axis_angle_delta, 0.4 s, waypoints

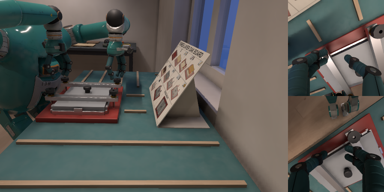R 307 -123 943, 0 1 -100, 15 99 0, 41, tips 0 -29 145, 12 28 146, -12 28 146. L 526 -17 942, 0 0 -100, -13 -99 0, 39, tips 0 29 145, 12 -28 147, -12 -28 146. Base. Camera 927 -777 1178, -31 88 -36, 94 34 4

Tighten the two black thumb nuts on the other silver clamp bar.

right position: 1.9 -4.2 0.1; rotation: -0.01 -0.01 1.00 48.5; thumb: 0.0 0.0 0.0; index: 0.0 0.1 0.0; middle: 0.0 0.0 0.0
left position: 1.3 -3.2 0.2; rotation: 0.00 0.00 1.00 48.2; gripper: 4.0; index: 0.0 0.0 0.0; middle: 0.0 -0.1 0.0
base: 0.0 0.0 0.0
